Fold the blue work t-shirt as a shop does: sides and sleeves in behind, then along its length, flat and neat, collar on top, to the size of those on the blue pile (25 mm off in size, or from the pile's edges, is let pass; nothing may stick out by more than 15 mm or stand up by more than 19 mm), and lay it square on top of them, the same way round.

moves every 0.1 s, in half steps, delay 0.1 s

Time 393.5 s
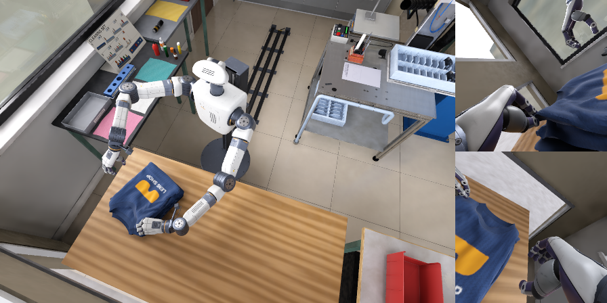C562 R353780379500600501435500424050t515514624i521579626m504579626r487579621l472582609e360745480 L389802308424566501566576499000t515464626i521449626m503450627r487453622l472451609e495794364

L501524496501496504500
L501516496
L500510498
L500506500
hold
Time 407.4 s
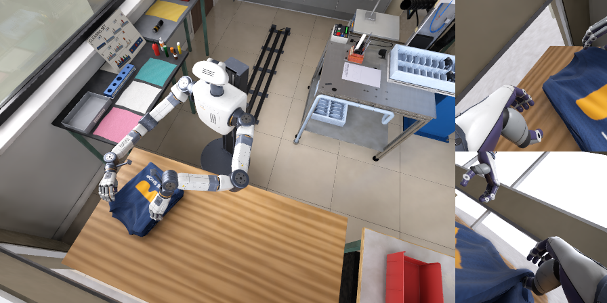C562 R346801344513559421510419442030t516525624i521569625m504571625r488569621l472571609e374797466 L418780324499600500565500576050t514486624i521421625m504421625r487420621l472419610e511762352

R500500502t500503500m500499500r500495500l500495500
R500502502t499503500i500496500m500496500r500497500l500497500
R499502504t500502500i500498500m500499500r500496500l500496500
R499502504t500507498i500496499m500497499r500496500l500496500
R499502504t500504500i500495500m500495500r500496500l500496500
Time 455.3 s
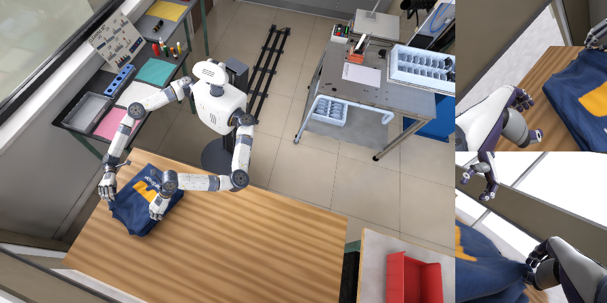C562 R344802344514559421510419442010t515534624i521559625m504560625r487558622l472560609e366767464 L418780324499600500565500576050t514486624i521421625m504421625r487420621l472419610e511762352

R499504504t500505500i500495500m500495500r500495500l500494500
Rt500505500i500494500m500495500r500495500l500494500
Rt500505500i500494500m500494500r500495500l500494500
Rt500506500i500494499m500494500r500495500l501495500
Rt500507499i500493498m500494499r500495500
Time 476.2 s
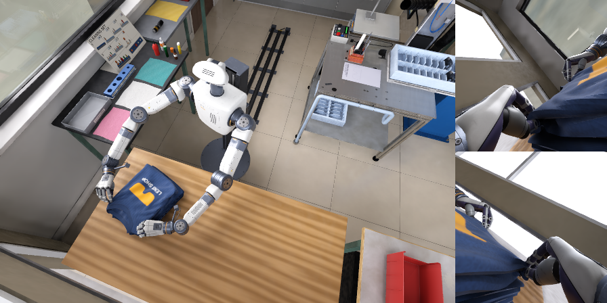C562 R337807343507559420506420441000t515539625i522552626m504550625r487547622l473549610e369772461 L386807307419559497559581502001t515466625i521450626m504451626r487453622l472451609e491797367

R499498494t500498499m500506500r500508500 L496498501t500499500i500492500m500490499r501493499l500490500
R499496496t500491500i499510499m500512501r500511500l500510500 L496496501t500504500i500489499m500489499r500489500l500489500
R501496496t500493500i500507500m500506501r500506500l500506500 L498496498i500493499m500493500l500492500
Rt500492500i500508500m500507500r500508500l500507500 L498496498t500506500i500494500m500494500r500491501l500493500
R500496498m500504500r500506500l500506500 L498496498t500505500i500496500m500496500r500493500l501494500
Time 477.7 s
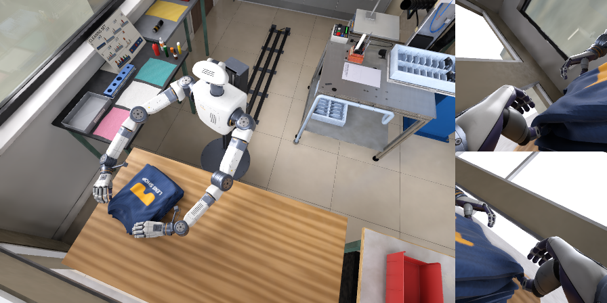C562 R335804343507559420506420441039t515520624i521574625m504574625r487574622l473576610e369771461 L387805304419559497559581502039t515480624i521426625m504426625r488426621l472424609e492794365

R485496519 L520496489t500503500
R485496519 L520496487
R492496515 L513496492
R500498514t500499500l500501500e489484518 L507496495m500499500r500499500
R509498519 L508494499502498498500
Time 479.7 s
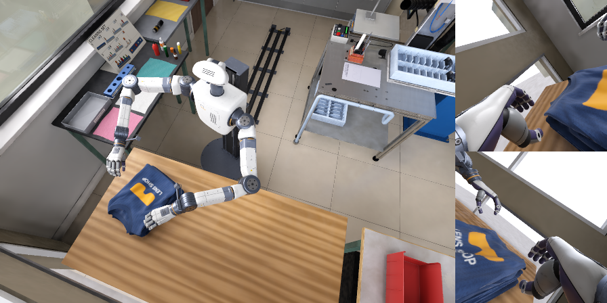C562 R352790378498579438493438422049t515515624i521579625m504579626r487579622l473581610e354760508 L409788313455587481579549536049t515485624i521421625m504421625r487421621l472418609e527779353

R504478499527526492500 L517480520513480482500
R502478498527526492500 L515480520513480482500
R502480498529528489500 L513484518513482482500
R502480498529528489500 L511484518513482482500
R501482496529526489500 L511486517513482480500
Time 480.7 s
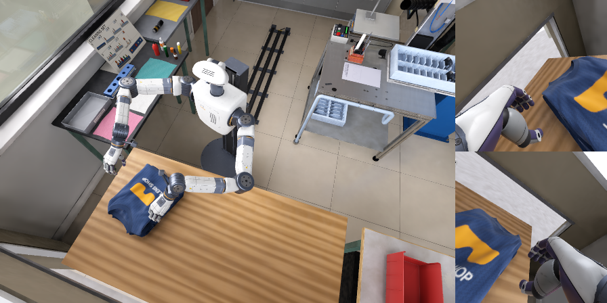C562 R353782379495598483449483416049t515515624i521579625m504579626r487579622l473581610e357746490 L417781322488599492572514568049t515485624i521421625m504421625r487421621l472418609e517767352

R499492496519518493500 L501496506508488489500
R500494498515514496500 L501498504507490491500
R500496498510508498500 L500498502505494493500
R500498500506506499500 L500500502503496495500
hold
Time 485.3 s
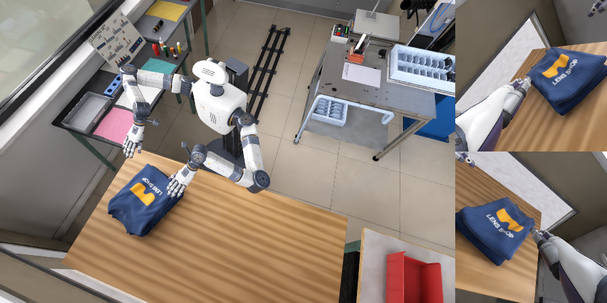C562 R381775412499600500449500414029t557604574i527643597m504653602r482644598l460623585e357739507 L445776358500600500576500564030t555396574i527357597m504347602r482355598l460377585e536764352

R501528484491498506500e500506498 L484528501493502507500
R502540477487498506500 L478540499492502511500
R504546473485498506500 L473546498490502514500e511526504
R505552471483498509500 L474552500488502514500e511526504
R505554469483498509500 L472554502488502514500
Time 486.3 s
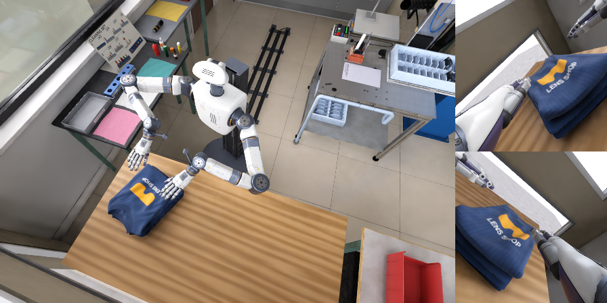C562 R382797398487596476455473415029t556604574i527643597m504654601r482645598l460623585e355751502 L432797357478596483576528559030t555396574i527357597m504347602r482355598l460377585e539778354

R505554471481498509500e499540480 L472554500488502516500
R504552471483498509500 L472554500488502514500
R503552469483498509500 L472552500488504514500
R504550471483498509500 L472550500488504514500e498534512
R502546473485498508500 L476546500490502514500
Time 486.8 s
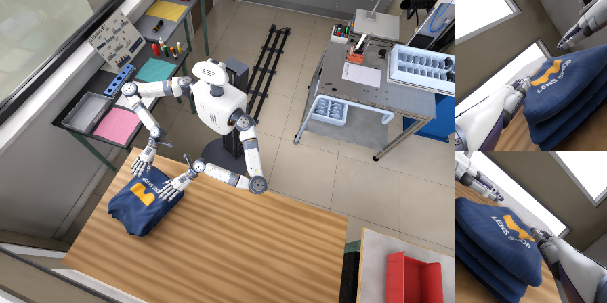C562 R383811390480590461459457420029t556604574i527643597m504654601r482645598l460623585e354762496 L424811357465590474572544554030t555396574i527357597m504347602r482355598l460377585e538789357

R503536479489498506500 L482536501492502511500
R500526486493498505500 L488524500495500507500
R501514492 L492512501497500505500
L496506501
L500502500
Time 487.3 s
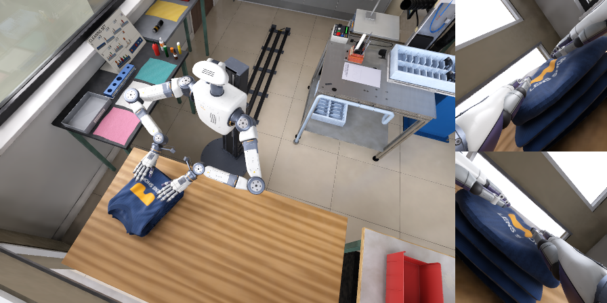C562 R383818385477586455462449423029t556604574i527643597m504654601r482645598l460623585e355770493 L420817357458586470569552550030t555396574i527357597m504347602r482355598l460377585e538796359

hold
hold
R500502500 L500504500
R500506500 L500508500
R500512500 L500512500
R500516500 L500516500
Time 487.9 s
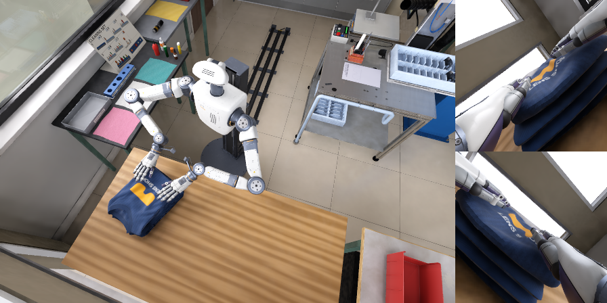C562 R383818385477586455462449423029t556604574i527643597m504654601r482645598l460623585e356771493 L420818357458586470569552550030t555396574i527357597m504347602r482355598l460377585e538796360

R500518500 L500518500
R500518500 L500518500
R500518500 L500518500
R500520502 L500520500
R500518500e502508498 L500520500
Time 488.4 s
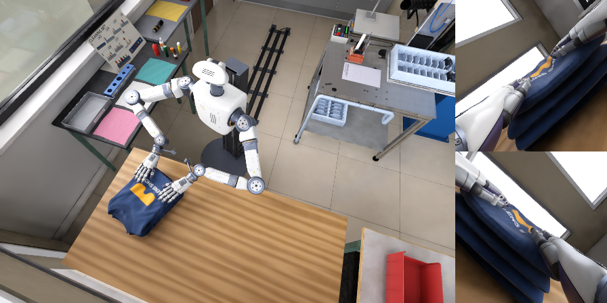C562 R383823385477586455462449423029t556604574i527643597m504654601r482645598l460623585e356774493 L420823357458586470569552550030t555396574i527357597m504347602r482355598l460377585e538798361

R500518500e500502498 L500518500
R500514500 L500514498
R500510500 L500510500
hold
Rm500499501 L500502500
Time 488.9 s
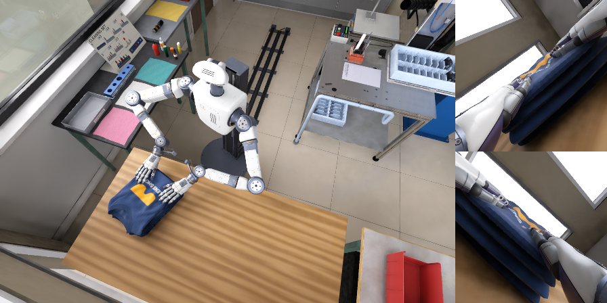C562 R383826385477586455462449423030t556604574i527643597m505654601r483645597l460623585e356775492 L420827357458586470569552550030t555396574i527357597m504347602r482355597l460377585e539800362

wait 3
R500504500 L500504500
R500506500 L500506500
R498508500 L500506500t501500500
Rm499499501 L500506498
Rt500499500m499499502
R500506498500500500500
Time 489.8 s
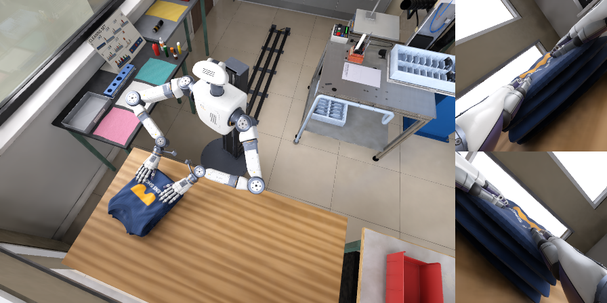C562 R383827386477586454462449423030t556604574i527643597m504654601r483645597l460623585e356775492 L421827357458586470569552550030t556396574i527357597m504347602r482355597l460377585e539801362

hold
Ri500501500 Lr501501501
Rt499500501m500499501
Rt499501501m500499500
R498502500i500500499 L498502500t499500500
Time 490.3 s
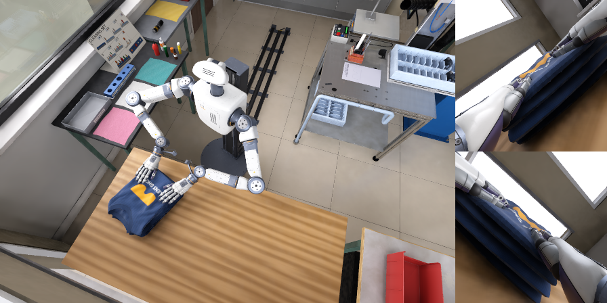C562 R383827385477586454462448423031t555604574i527645596m504654602r483645597l460623585e356776492 L421827357458586470569552550030t556396574i527357597m504347602r483355597l460377585e539801362

R498500500t501500500m500499501 L498498500
R498496500i500501498r499500500 L498494500r499501501
R500492500i500501498 L500490498
R500486500 L500484498t501500500
R500480500r501500500 L500478500r500500499
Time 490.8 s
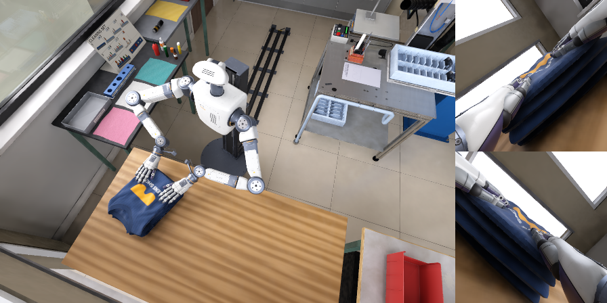C562 R383826385477586454462449423029t555604575i526642598m504653602r482645597l460623585e356775492 L420826357458586470569552550029t555396574i527357597m504347602r482356598l460377585e539800362

R500476498r501500500 L500476500r500499499e497484492
R500474498m500501499 L500474500e496482490
R500472500i500502497 L500472500
R498472500 L500472500
R500480500 L500480500
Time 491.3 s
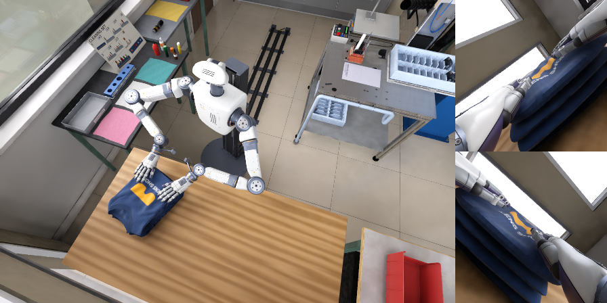C562 R383820385477586454462449423029t556604575i526641600m504654602r483645597l460623585e356772493 L420820357458586470569552550029t556396574i527357597m504347602r482355597l460377585e538797360

R500492500 L500492500
hold
hold
R495500495 L495500495
R490500489e501494494 L490500489
R482498478e502490488 L480498477
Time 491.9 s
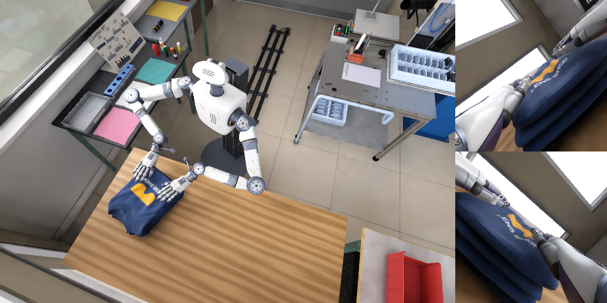C562 R382817385477586454462449423029t556604575i526641600m504654602r483645597l460623585e355771493 L420817356458586470569552550029t556396574i527357597m504347602r482355597l460377585e538796359

R475498470e502488486 L472498466
R465498461502500498500 L463498455502500498500
R459498456 L458498450
R458498452502500500500 L455496448
R460498454502500500500 L460498450500500500500
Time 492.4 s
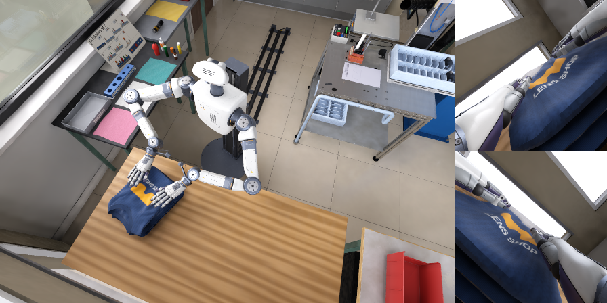C562 R375817377478587455462450422029t556604575i526641600m504654602r483645597l460623585e356769489 L412817347459586470570550551029t556396574i527357597m504347602r482355597l460377585e531794358

R465496457 L462496451502500500500e465486493
R465498461 L465498457502500498500e467484493
R470498466502500500500 L468498463e469488495
R473498468e506488477 L471500468e471492498
R479498473e507492479 L475498472502500500500
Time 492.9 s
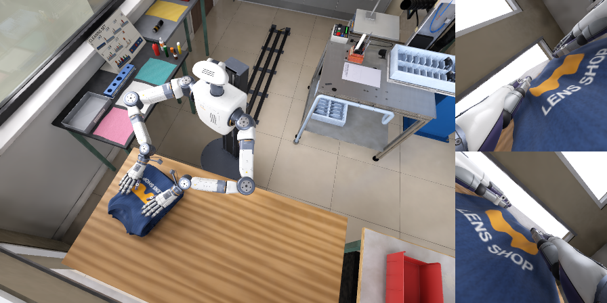C562 R366817366478588457462452421029t556604575i526641600m504654602r483645597l460623585e358768483 L403817336461587471571549551029t556396574i527357597m504347602r482355597l460377585e523791357

R482502477500502498500e507492479 L478500477
R485508482e506502485 L483506482
R487514484500500500500 L486514486
R492518489 L490518489
R495522495 L495524495
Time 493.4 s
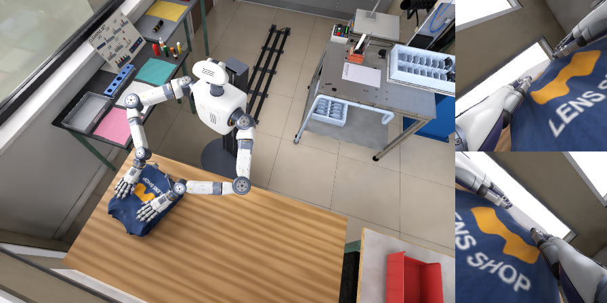C562 R362818361479588458461452421029t556604575i526641600m504654602r483645597l460623585e359767478 L397817330461588472571548551029t556396574i527357597m504347602r482355597l460377585e517790357

R499520496 L498522498
R500520498 L500520500
R500518500 L500518500
R500518502 L500516500
R500514500 L500512500
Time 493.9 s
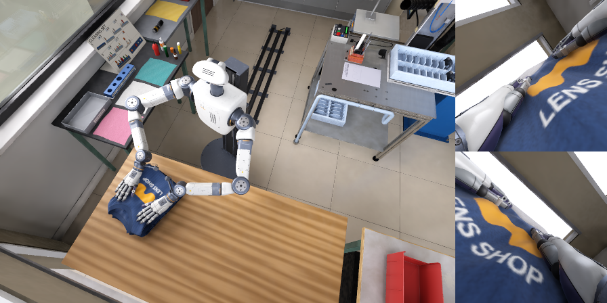C562 R361823360478588458461452421029t556604575i526641600m504654602r483645597l460623585e360770477 L397823330461588472571548551029t556396574i527357597m504347602r482355597l460377585e517793358

R500512500 L500510500
R500508500i501503496 L500508500
R500506500i501504495 L500506500500498498500
Ri501504494
Ri501504494 L500502498
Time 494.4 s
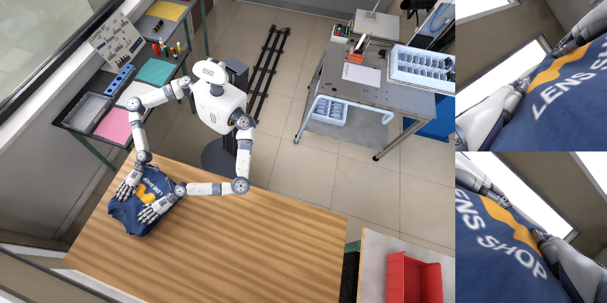C562 R361825360478588457461452421029t556604574i526642599m504654602r483645597l460623585e360772477 L397825330461588472571548552029t556396574i527357597m504347602r482355597l460377585e516794358

R500504500i501503495
Ri501503494
Ri501503493
Ri501504492 Lt500500501
Ri500501498
Ri499498503
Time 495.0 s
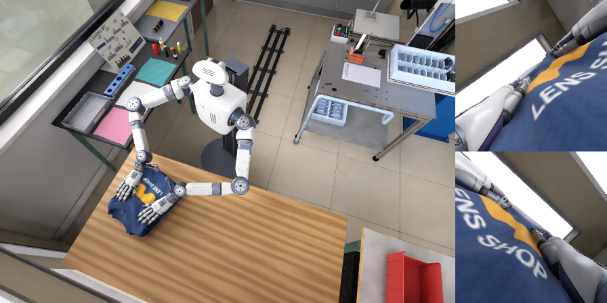C562 R361825360479588457461452421031t556604574i528646592m504654602r483645597l460623585e360772477 L397825330462588472571548552029t556396574i527357597m504347602r482355597l460377585e516794358

Ri499498504 Lt497499500
Ri499497504 Lt496499500
Lt497499500
Lt502501500
hold
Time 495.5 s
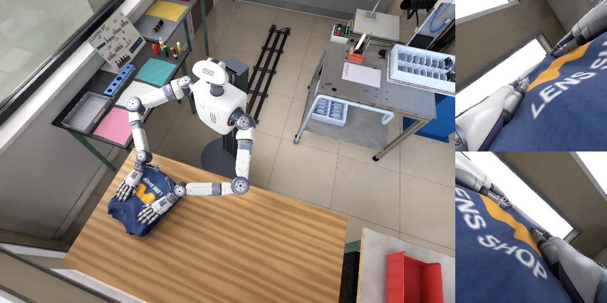C562 R361825360479588458461452421030t556604574i527644596m504654602r483645597l460623585e360772477 L397825329462588472571548552029t554396574i527357597m504347602r482355597l460377585e516794358

Lt503501500
hold
Rt500500499
R498504500 L500502500
R498506500 L500504500
R498508500 L500506500
R500508500t501500501 L498506500
L498506500
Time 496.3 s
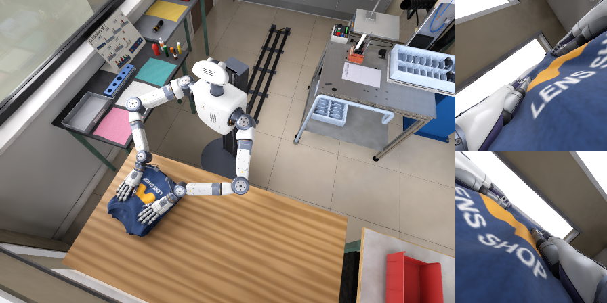C562 R361826360478588457461452421030t555604573i527644596m504654601r483645597l460623585e360772477 L397826330462588472571548552030t556396574i527357597m504347602r482355597l460377585e516795359

Rm500499501
R498506498
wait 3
Rt499500501
hold
hold
Rt501499501 Lt499500500
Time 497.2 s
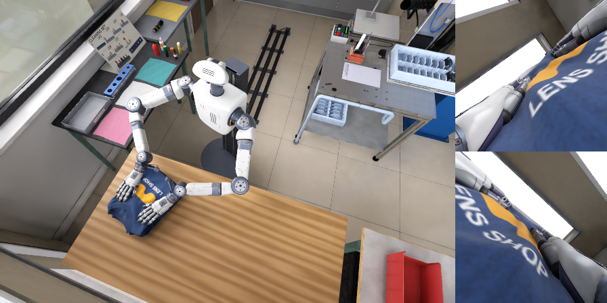C562 R361826360478588457461452421030t556604575i527644596m504654602r483645597l460623585e360773477 L397826330462588472571548552029t555396574i527357597m504347602r482355597l460377585e516795359

hold
R498500500 L500500498
R498496500m501499501 L500496498t501500500
R498490500t501500500 L500488500
R500482500t500500499 L500480500t501500500
R500472502t501500499 L502470500
R500464502t499500500m499500500e496470501 L502464500t501500500
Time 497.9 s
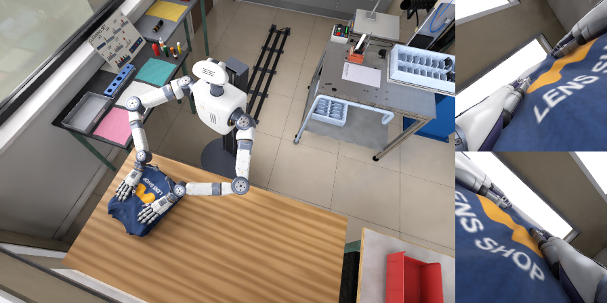C562 R361824360478588458461452421030t558603574i527644596m505653603r483645597l460623585e360771478 L397823330462588472571548552030t556396574i527357597m504347602r482355597l460377585e516794358

R500460502504502497500m499501499 L502458500502500500500t499500500
R498456502506504497500t499501500 L504456499503498495500e498468488
R497454505511506492500 L506452497509494491500t497499500e492458487
R495452509517508489500 L510452496514490486500t500499500e488454488
R492448513518510489500 L514450496516490483500t500499500e484452488
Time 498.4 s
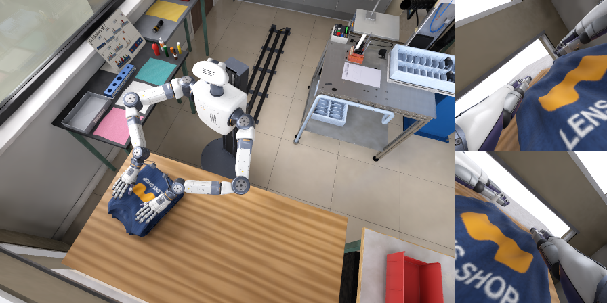C562 R361813361481591463457458420030t556604574i527643596m504654602r483645597l460623585e359762478 L398813329466591475571542556029t555396574i527357597m504347602r482355597l460377585e516787356

R491448518520510489500 L519448493516490483500t502501500e486452490
R487444520520512487500 L523446492516490483500
R486442525520512487500 L527442490516488483500t500501500
R484440529518512487500 L531440489515488481500t499500500
R483438533518510489500 L535438488516490483500
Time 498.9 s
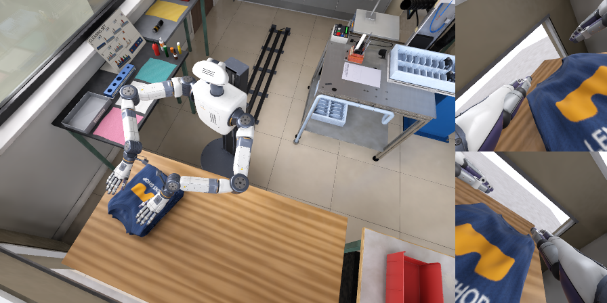C562 R358799367488597481445478419030t556604574i527643596m504654602r483645597l460623585e360749477 L405799328482597485570523567030t556397574i527357597m504347602r482355597l460377585e513776353

R479436536520510489500 L539438488516490483500
R479436536520510487500 L540436486516490483500
R481442533517510489500e507464507 L538442486514490484500
R484452529513508492500 L533450489510492488500
R489466520509506494500 L523466492507494491500
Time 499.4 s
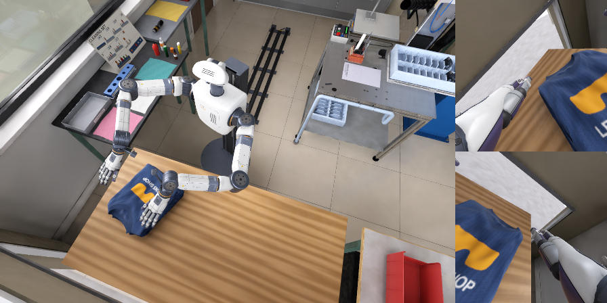C562 R353783377498600498436497423030t556604574i526643596m504654602r483645597l460623585e362738481 L415783325497600498566503575030t555396574i527357597m504347602r482355597l460377585e511763352

R494478513508504497500 L515480494505496495500
R497490505 L506492497
L502498498
hold
hold
R507500509500498500500 L507498509500502498500e508492499
